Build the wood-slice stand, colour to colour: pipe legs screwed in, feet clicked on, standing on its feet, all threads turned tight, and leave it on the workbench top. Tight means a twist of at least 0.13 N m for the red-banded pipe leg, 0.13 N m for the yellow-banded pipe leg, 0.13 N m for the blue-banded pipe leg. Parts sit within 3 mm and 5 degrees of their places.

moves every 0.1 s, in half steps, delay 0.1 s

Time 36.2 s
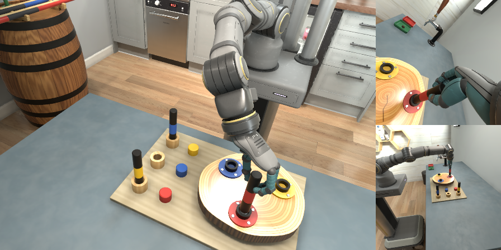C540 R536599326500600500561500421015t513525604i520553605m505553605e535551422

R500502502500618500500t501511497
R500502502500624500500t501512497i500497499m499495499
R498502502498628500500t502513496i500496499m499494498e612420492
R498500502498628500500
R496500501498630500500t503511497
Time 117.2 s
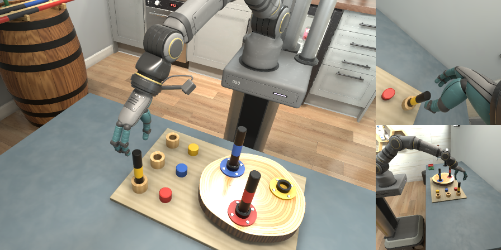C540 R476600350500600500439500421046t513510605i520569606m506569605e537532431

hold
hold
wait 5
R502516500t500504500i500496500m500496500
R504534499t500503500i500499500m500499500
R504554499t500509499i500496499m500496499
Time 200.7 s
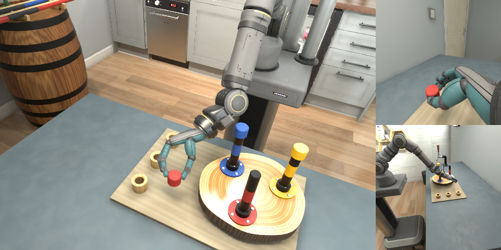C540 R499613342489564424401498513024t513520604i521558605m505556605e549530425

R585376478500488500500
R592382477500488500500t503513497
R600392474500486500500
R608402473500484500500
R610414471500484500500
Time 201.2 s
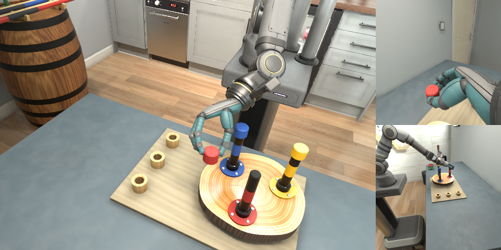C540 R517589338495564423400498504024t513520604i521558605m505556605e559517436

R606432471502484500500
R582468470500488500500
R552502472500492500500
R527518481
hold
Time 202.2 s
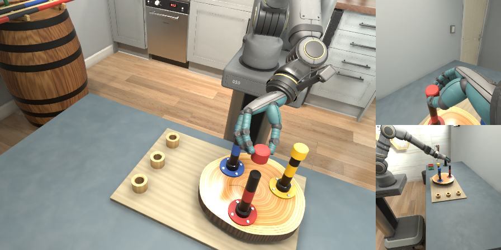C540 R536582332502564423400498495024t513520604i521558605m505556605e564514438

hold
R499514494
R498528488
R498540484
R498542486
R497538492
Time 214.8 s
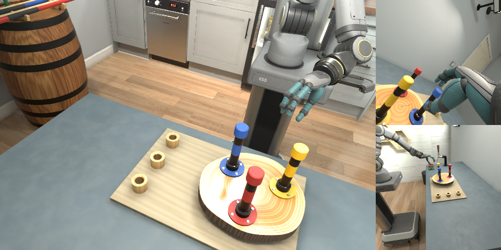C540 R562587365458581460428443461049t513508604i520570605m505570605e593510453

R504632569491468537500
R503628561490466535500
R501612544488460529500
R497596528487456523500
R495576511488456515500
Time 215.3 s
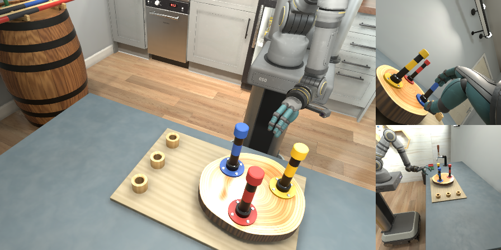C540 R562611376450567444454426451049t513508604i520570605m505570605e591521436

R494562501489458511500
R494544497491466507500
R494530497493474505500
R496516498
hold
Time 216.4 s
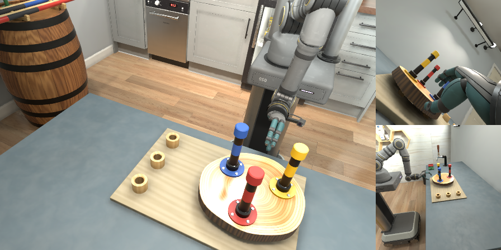C540 R561622376463558428473419448049t513508604i520570605m505570605e587538424

R481548471487500506500
R478548465485500508500
R478534463
R478522463
R480510465498500502500
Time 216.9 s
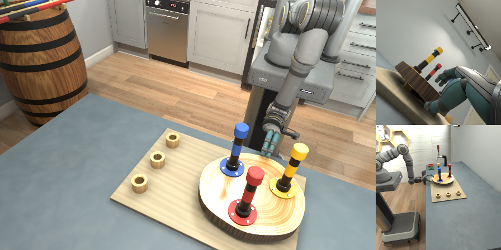C540 R558629371461551424477414455049t513508604i520570605m505570605e585550419

R482504470t500503500i500497500m500498500
R487502478t500505500i500495500m500495500
Rt500505500i500495500
Rt500505500i500495500m500495500
Rt500499500i500495500m500496500
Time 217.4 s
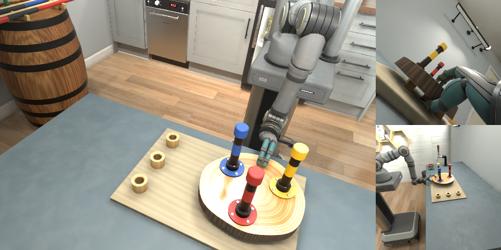C540 R555631365460550423477413455042t513511604i520566605m505566605e584552418

Ri500495500m500496500
Ri500495500m500496500
Ri499500500m500496500
Rm500496500
Rt501511499i499495499m500497499
Rt502530493i499485496m500488495
Rt504544483i498477492m499480491
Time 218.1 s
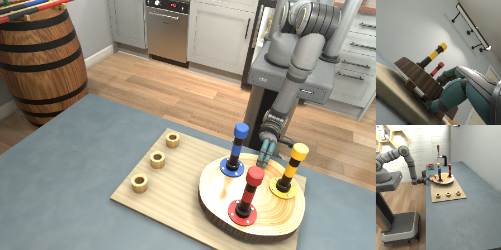C540 R555631365460550423477413455036t513512604i520561605m505561605e584552419

Rt505544480i497476491m499477489
Rt504541482m499476489
Rt505539483i498476491
Ri499475491m499475488
hold
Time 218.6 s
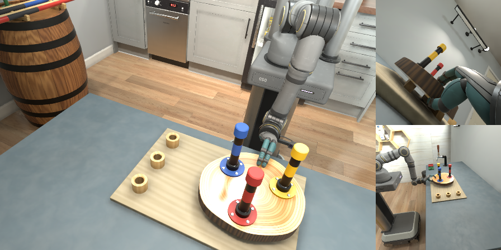C540 R555631365460548422478412457031t513517603i519560605m505562605e584553418

R498498500504500497500
R499496506
R502494514505498495500
R507490527502498496500t504541482i497477491
R513490540502496496500
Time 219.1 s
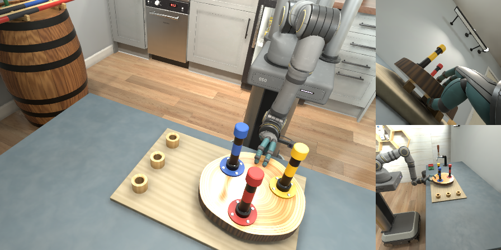C540 R556630366460547421479412457030t513517603i520559605m498561604e584553418

R518490551502496498500
R518494553502496498500
R516496548500498498500
R511484538507498495500t503539483m506476488
R507464523518500488500
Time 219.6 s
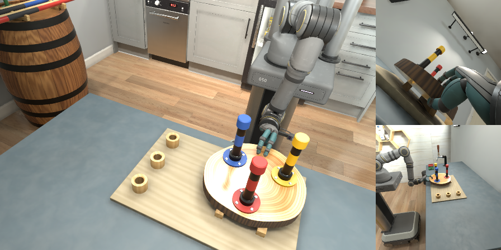C540 R559629374462545419482411458029t512517603i517558604m498560604e584553418

R503438510528500483500
R500418504534500482500t503540482i500478492m497480491
R500404502538498483500
R500398502538498483500
R502400502538500483500
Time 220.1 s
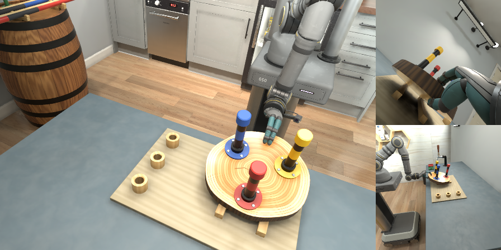C540 R559617375467561428474421445028t511517603i519557604m505558604e586535426

R500402504538500483500
R500404504536500482500
R500412504534500484500
R500424504530500486500
R500438502526500489500
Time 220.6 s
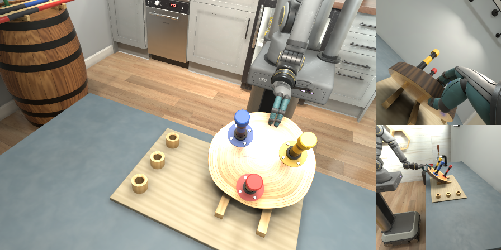C540 R559600376475580445467439428026t510518603i519556604m505557603e590510452

R499456496519500490500t502522494i499490497m500490496
R497466492515500494500t501500500i500501500m500501500
R490474481513500494500t500499500
R484476468515500494500t500499499i500502500m500503500
R474482450519500490500t500500499i500503500m500503500
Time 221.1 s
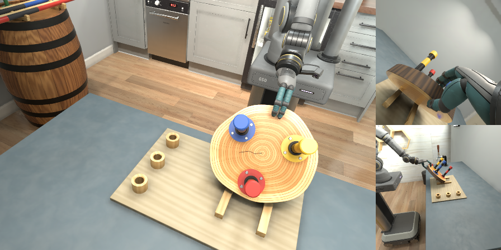C540 R559593375479587455464451421030t510514604i519556604m505557603e592505464

R468484436526500489500t500501499i500504500m500504500
R463486425528500485500t503502501i501498501m501498502
R459486420532500486500i501498501m501498502
R460486418532500484500
R462486419534498484500i500495500m500495500
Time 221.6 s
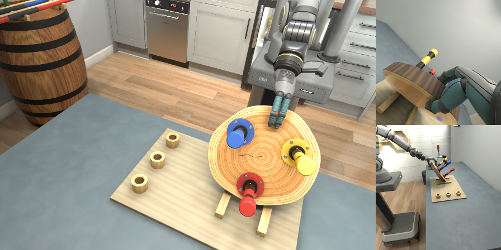C540 R553591364486594469460466415035t512511604i520558605m505559605e591507459

R463488421534500484500t500501500i500495500m500495500
R461490423534500484500i500495500m500495500
R463494425532500484500i500499500
R463500427530500486500t502520497i498492498m499493497
R466502431528500485500t504537488i497484493m499485492
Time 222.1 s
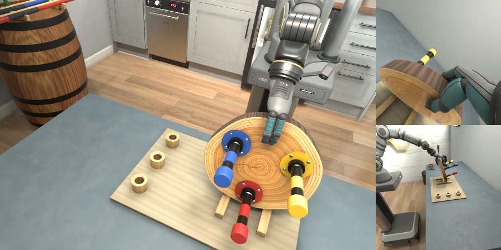C540 R546588347498600495458494409029t512512604i520553606m506554606e588516443

R469504438528500487500t506546478i496477489m498478487
R472504448524500489500i496476488
R477504459519500490500t506544477i496474487m498475486
R487504472513500494500
R492506485
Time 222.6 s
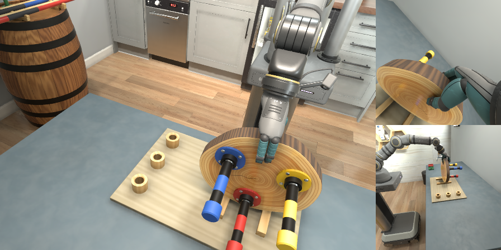C540 R541589336506599512459514410023t513518604i520553605m506554605e580535427

hold
hold
R496500501
R497492506
R499484508500500500500
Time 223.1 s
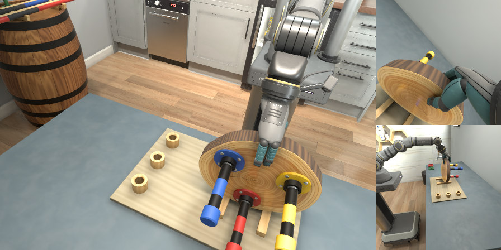C540 R541589335507599515459516410023t512518604i519553605m505554605e577542424

R501476510
R501470510500500500500
R502464512500502500500
R503462510
R503466508
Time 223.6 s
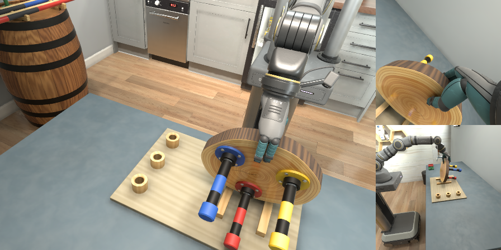C540 R541587336507598516459518410023t513518604i519554606m504554606e578539425

hold
R498472502
R500474504500500500500
R500476504
hold
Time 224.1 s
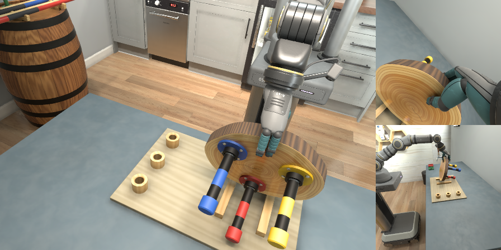C540 R541584337507598516459518411023t514518604i519554606m504554606e578538426

hold
hold
hold
hold
R501486506
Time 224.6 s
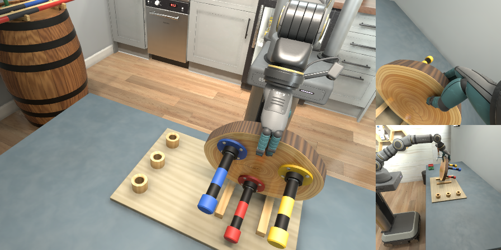C540 R541584336507598516459518411023t514518604i519554606m504554606e578539425

R503486508
hold
hold
R501486506
hold
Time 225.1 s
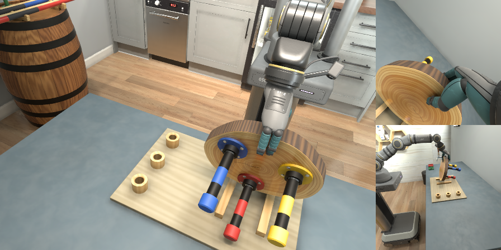C540 R541584337507598516459518411023t514518604i519554606m504554606e578538426

hold
R504476515500494500500
R509468527502488498500
R513456544504482499500
R513452556506478497500
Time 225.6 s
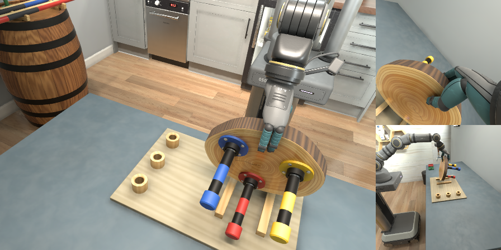C540 R542582339507598517462519409023t514518604i519554606m504554606e579536427

R506452567506472497500
R495456576506468499500
R478466584504466499500
R467474587504466500500
R457480585502468500500
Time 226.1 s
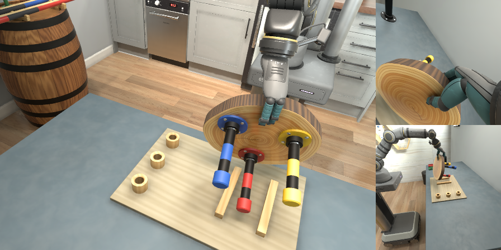C540 R541576352504597522481523405023t514518604i519554606m504554606e579524436

R455482583502468500500
R453484583502468500500
R455484585502466500500
R455484585502466500500
R455484585502466500500
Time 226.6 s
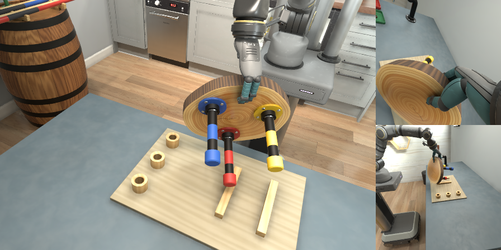C540 R532575369499597524503524403023t514518604i519554606m504554606e575518446

R453484583502468500500
R453486583502468500500
R453486583502468500500
R453486583502468500500
R455486583502468500500
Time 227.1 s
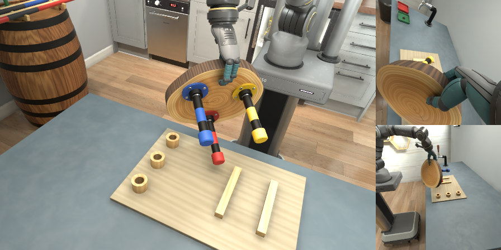C540 R522574385493597524524525406023t514518604i519554606m504554606e572515453

R455484583502466500500
R455484583502466500500
R455484583502466500500
R455486583502468500500
R455486583502468500500
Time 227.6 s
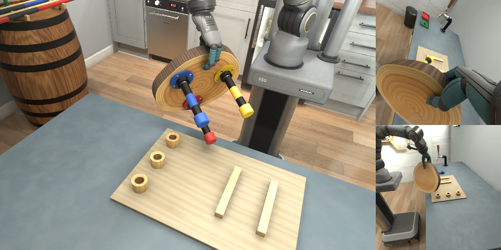C540 R512574401488597522545525414023t514518604i519554606m504554606e567515457

R455486583502468502500
R455486583502468502500
R456486581502468502500
R458486579502468500500
R461486574502470500500
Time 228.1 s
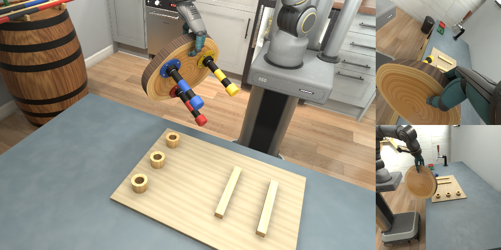C540 R503573418482596520563526427023t514518604i519554606m504554606e562516461

R466486566502474500500
R471486553502478500500
R479488542502484500500
R489488525
R496488514
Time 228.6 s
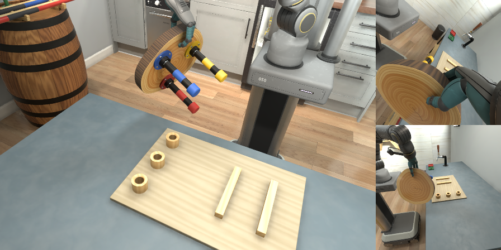C540 R496573429480596517574527438023t514518604i519554606m504554606e557519463

R501488504500498502500
hold
hold
hold
B502498500
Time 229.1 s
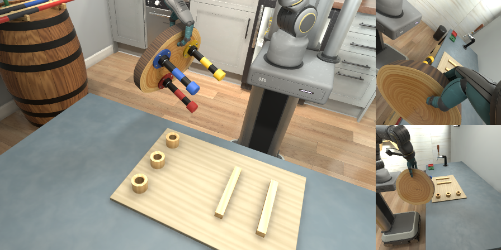C540 R495573430479596517575527439023t514518604i519554606m504554606e556520464

B506491500
B513482500
B520471500
B527462500
B532454499
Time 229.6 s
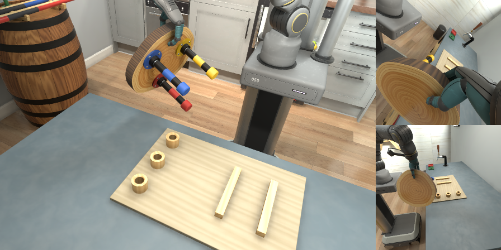C540 R486573429479596517575527439023t514518604i519554606m504554606e549519462

B536449499
B539445499
B542442500
B542441500
B541443500
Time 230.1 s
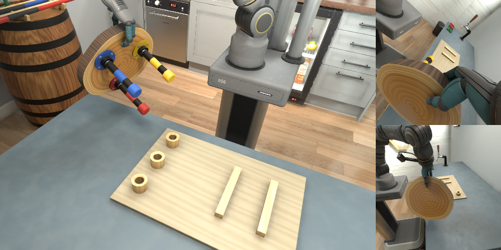C540 R453573423479596517574527439023t514518604i519554606m504554606e518520457

B538446499
B535451499
B530458500
B525466500
B518475500
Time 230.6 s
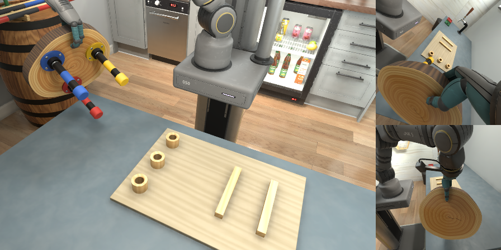C540 R423573418479596517574527439023t514518604i519554606m504554606e487520451

B511485500
hold
hold
hold
hold
